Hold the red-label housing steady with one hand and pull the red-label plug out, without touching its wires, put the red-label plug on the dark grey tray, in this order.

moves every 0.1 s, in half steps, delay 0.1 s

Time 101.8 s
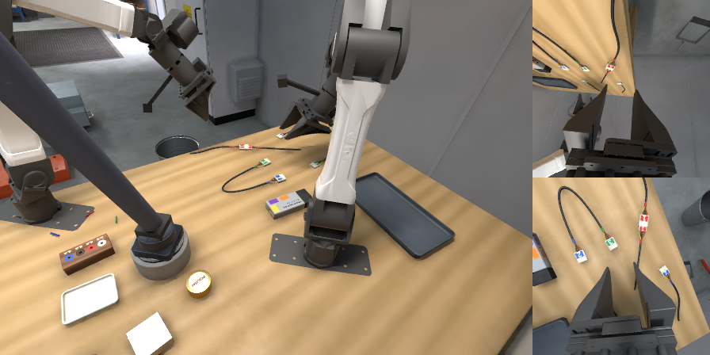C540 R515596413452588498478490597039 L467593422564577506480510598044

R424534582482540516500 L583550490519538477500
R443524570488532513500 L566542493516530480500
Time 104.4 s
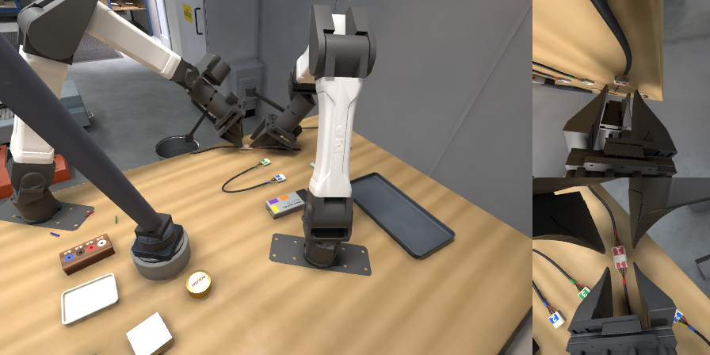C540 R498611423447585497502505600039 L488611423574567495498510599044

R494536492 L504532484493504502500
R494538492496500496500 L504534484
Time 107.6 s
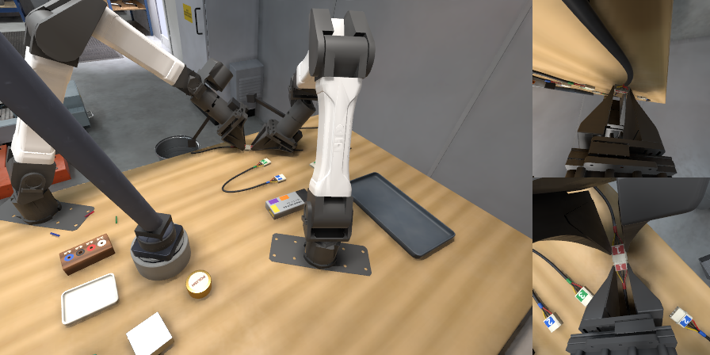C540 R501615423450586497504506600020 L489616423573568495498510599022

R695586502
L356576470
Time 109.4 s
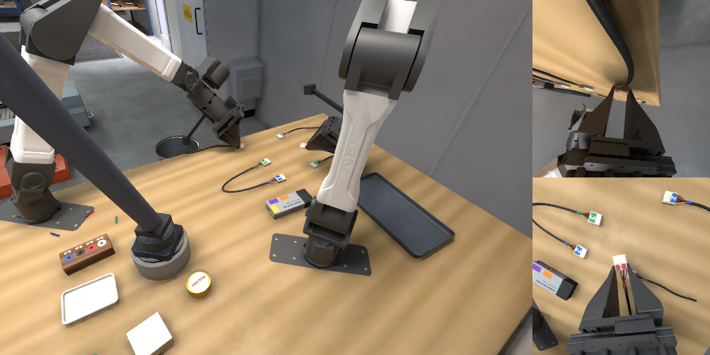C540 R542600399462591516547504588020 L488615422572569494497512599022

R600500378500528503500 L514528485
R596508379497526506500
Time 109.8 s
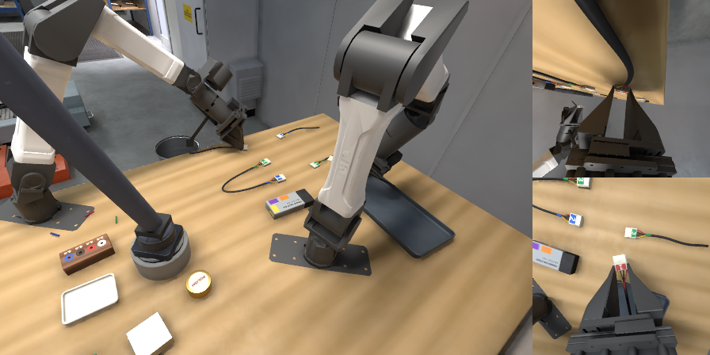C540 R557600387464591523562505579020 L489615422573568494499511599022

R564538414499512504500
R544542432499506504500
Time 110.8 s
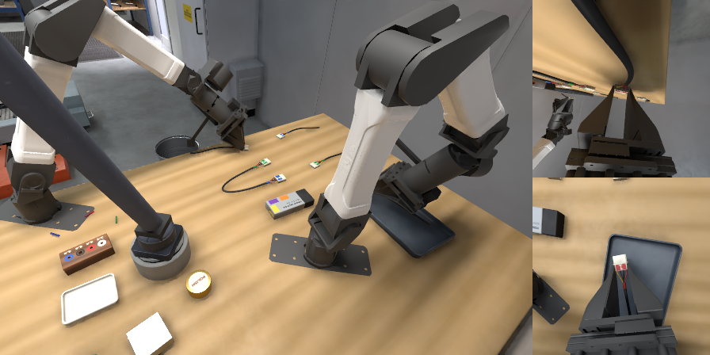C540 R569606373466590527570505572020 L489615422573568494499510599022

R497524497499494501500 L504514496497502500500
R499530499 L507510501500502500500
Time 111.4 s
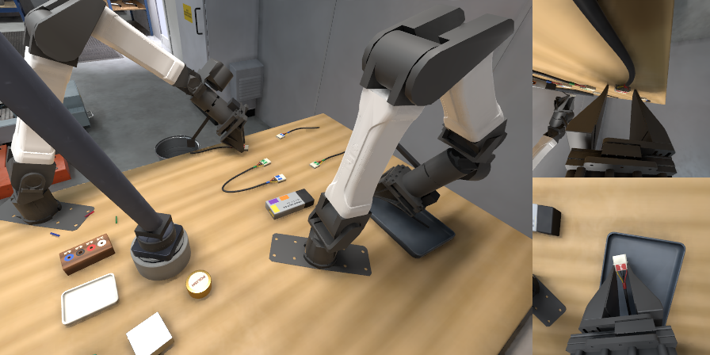C540 R570609374464590526568506573020 L490615422573568493499511599040

R500530500 L479384513509498505500
R497528500 L457368511508500512500
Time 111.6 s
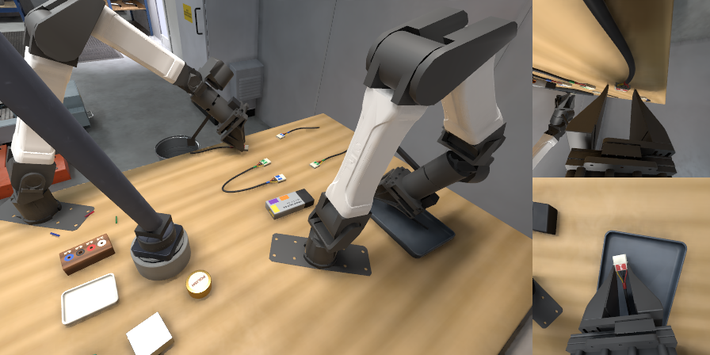C540 R570610374464590526568506573020 L490613422573568493499511599040

R496528499 L437362509508500518500
R494528497 L420376507505500524500
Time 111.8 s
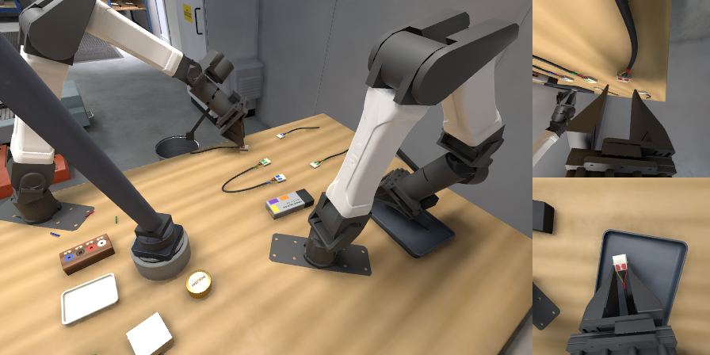C540 R570612374464590526568506573020 L488605423572569494499510600040

R494526497 L405402502502498530500
L405432493498498531500
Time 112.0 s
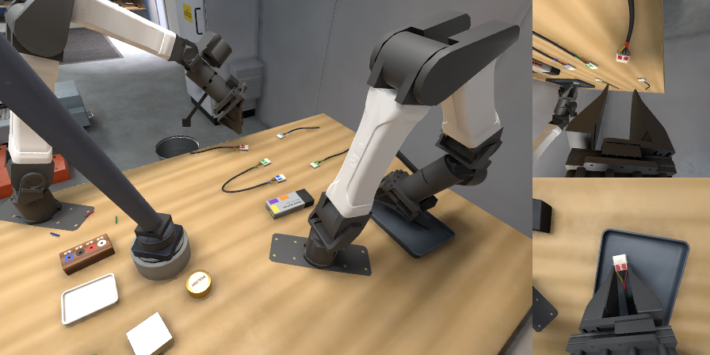C540 R570613374464590526568506573020 L484594425570571497498506600040

R494518497 L413452487497500530500
L430462487498500526500
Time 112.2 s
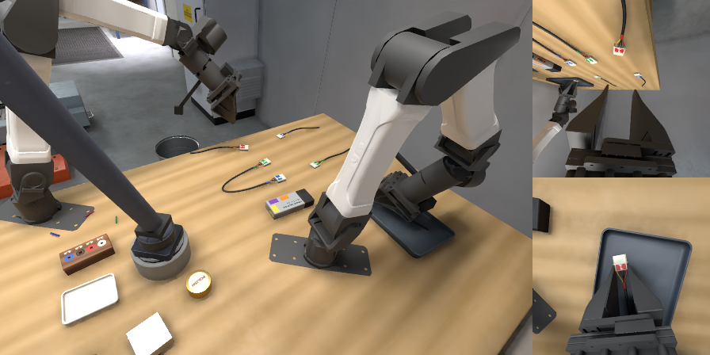C540 R570613374464590526568506573020 L480592425567574496498507600040

L447466492
R494516497 L462466497
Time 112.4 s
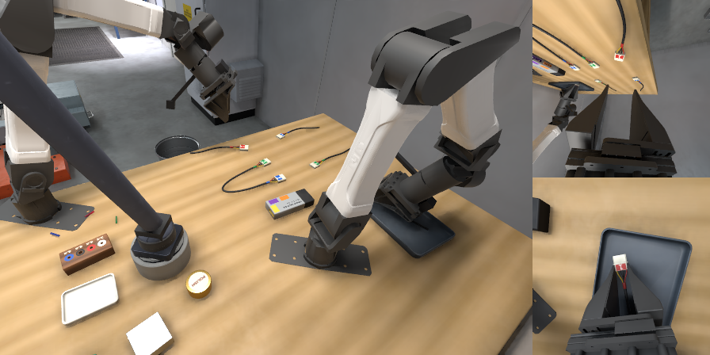C540 R570613374464590526568506573020 L476591423562578495497509600040

hold
L483470503506500503500
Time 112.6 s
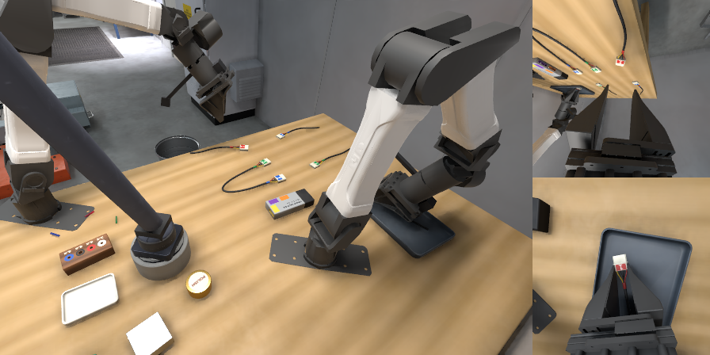C540 R570613374464590526568506573020 L474591423560580494497510599040

hold
hold
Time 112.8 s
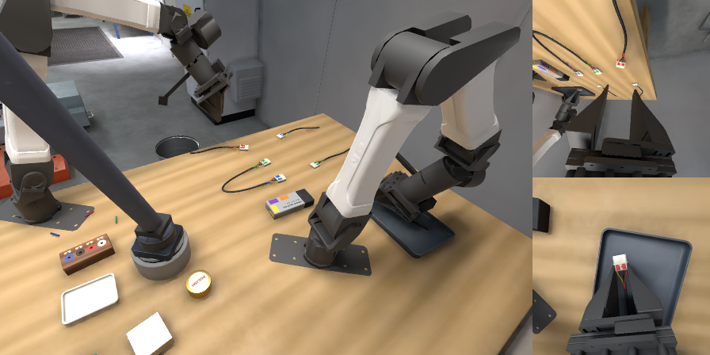C540 R570613374464590526568506573020 L473591422558581493497510599040

R493518496
R493520496 L496470510
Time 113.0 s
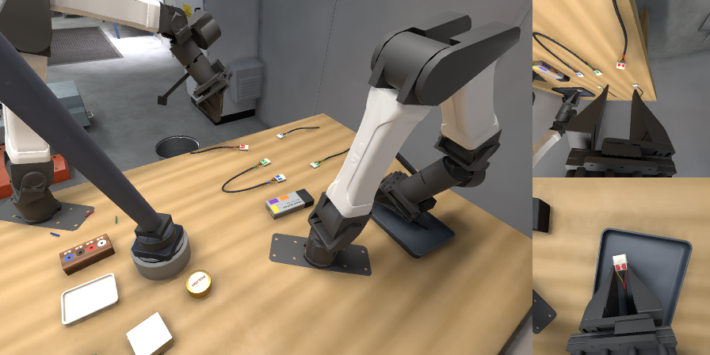C540 R570613374464590526568506573020 L472591422558581493497511599040

R496524496
R498528493499498499500
hold
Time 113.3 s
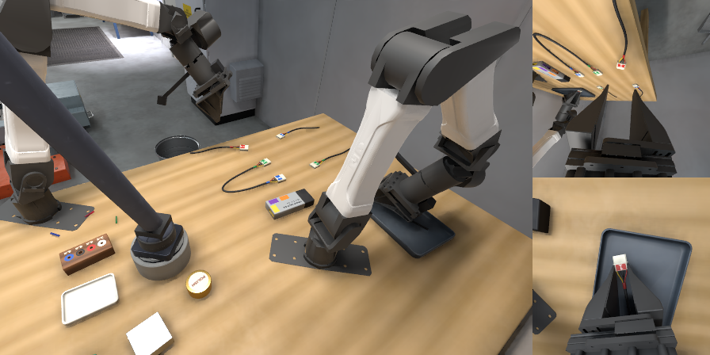C540 R570613374464589527568505573020 L472591422558581493497510599040

hold
R500528492
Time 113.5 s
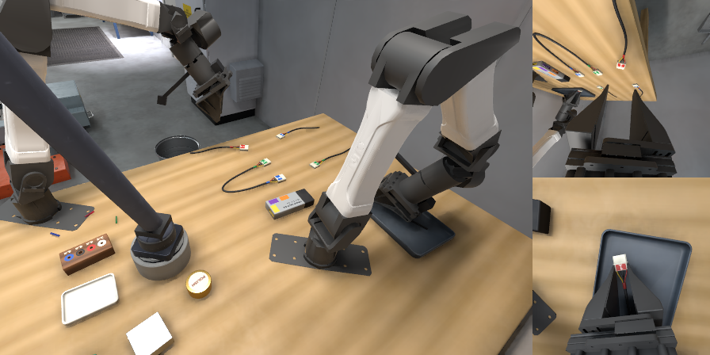C540 R570613374464589528569505573020 L472591422558581493497510599040

R500528492496498499500
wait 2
R506506500498498496513
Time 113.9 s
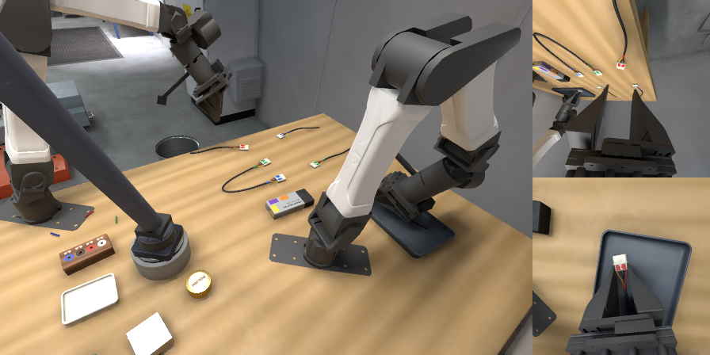C540 R570613374464589528569505572020 L472591422558581493497510599040

R510488504501500493500
R512476505500500492500
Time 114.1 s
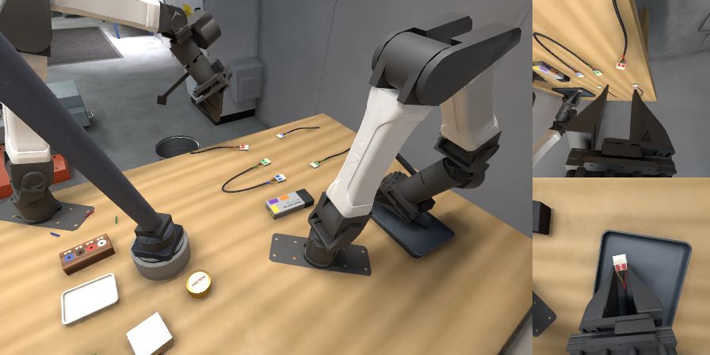C540 R570613375464589528569505572032 L472591422558581493497510599040

R511464502494500489500
R511442500489500482500
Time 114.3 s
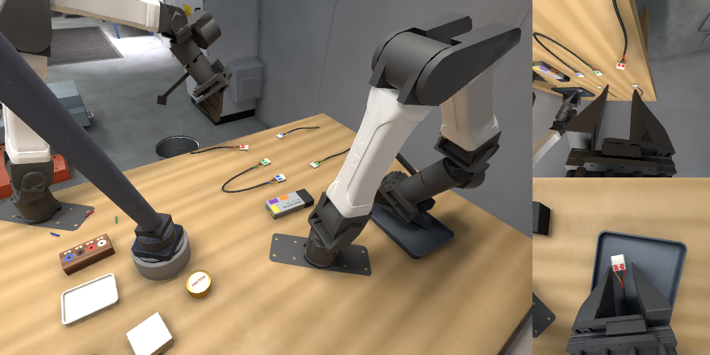C540 R570612375465589528569504573033 L472591422558581493497510599040

R510420498485500478500
R507402496481502477500
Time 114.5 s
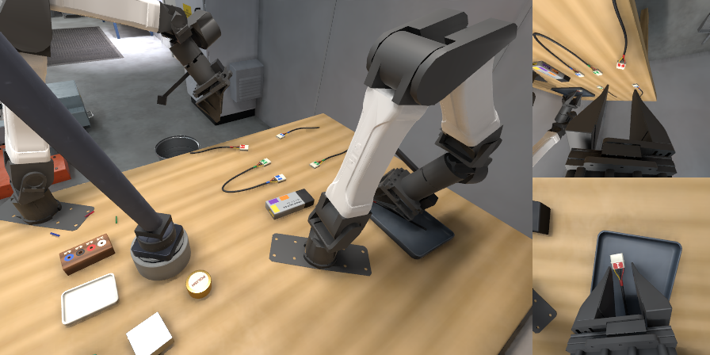C540 R572608375470592527568501573033 L472591422558581493497510599040

R501394490478502477500
R497396486475504480500
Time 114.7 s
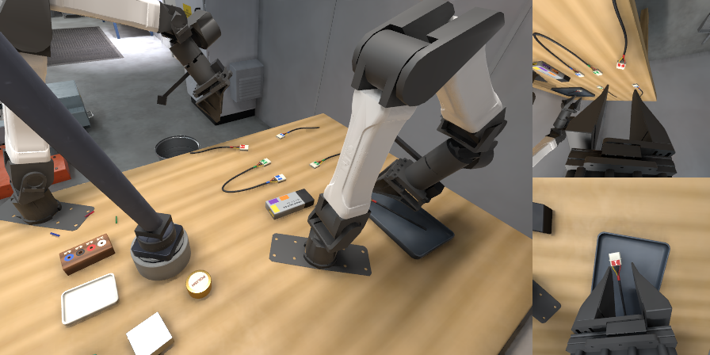C540 R573601376476594524568498573033 L472591422558581493497510599040

R492404485475504482500
R491418483476504488500
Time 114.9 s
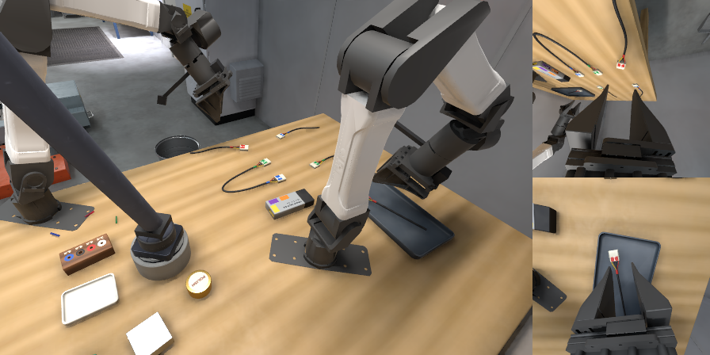C540 R573594375481596521568498573033 L472591422558581493497510599040

R490432485478504491500
R491448486481504494500
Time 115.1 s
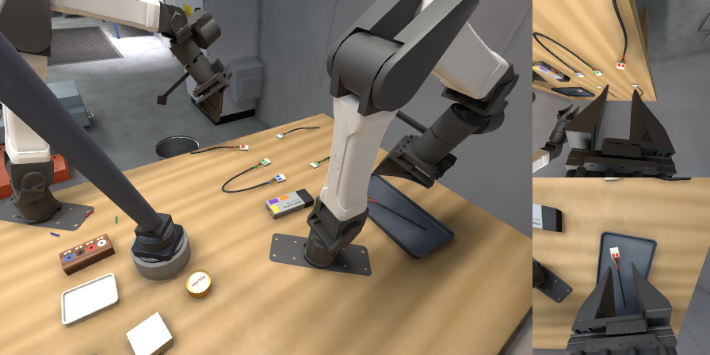C540 R572591375483597518568499573033 L472591422558581493497510599040

R492460488486504495500
R494470489
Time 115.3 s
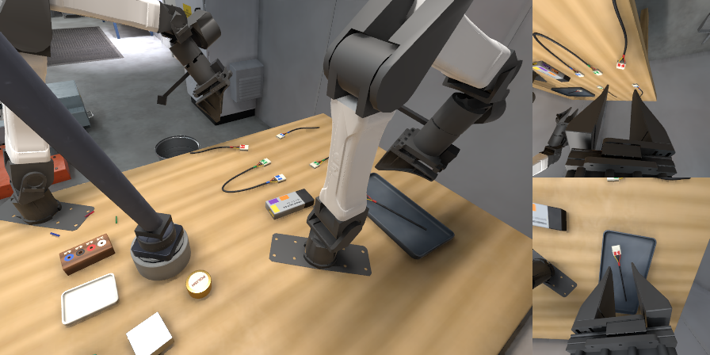C540 R572588375484598515568500573033 L472591422558581493497510599040

R497478492493504496500
hold
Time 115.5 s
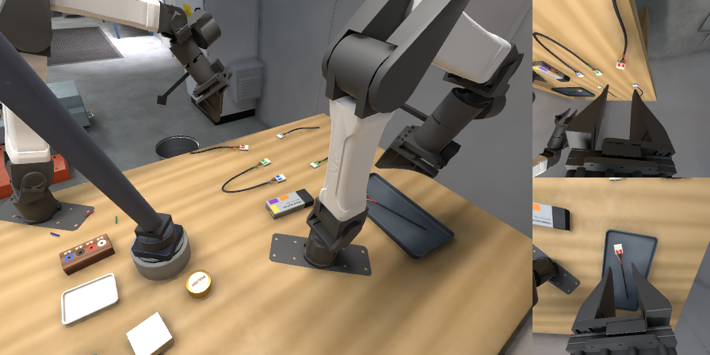C540 R571587374484598513569502573033 L472591422558581493497510599040

hold
hold
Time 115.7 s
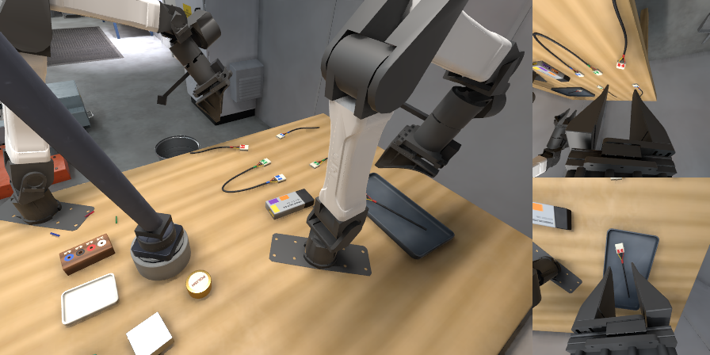C540 R571587373483598512569503572033 L472591422558581493497510599040

hold
hold
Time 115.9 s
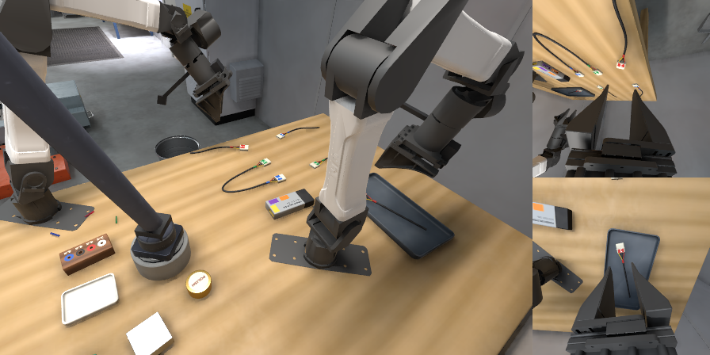C540 R571587373483598512569503572033 L472591422558581493497510599040

hold
hold
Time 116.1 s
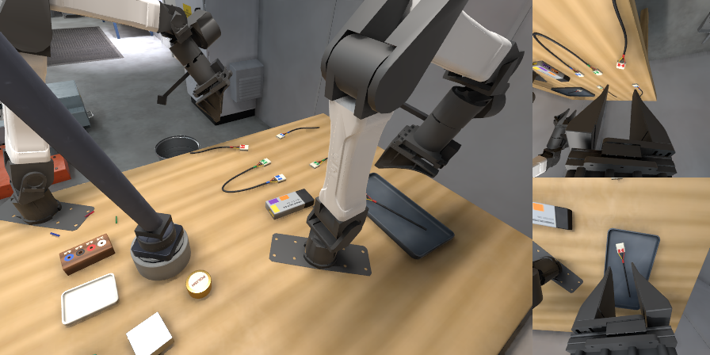C540 R571587373483598512569503572033 L472591422558581493497510599040

hold
hold
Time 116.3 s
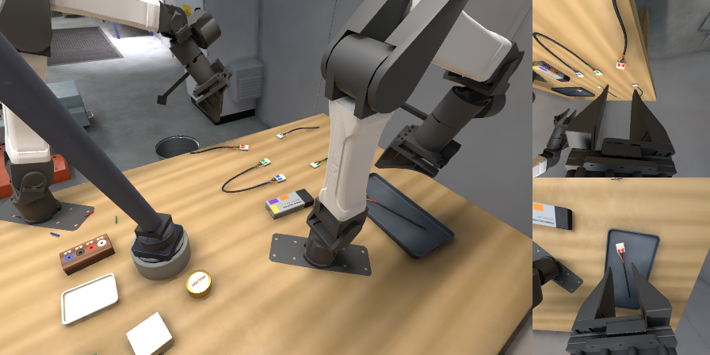C540 R571587373483598512569503572033 L472591422558581493497510599040

hold
hold
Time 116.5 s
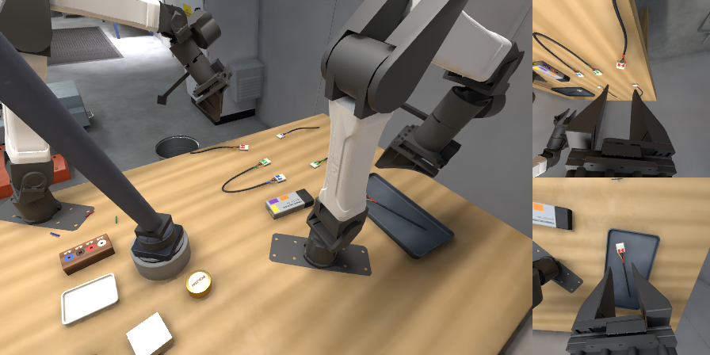C540 R571587373483598512569503572033 L472591422558581493497510599040

done
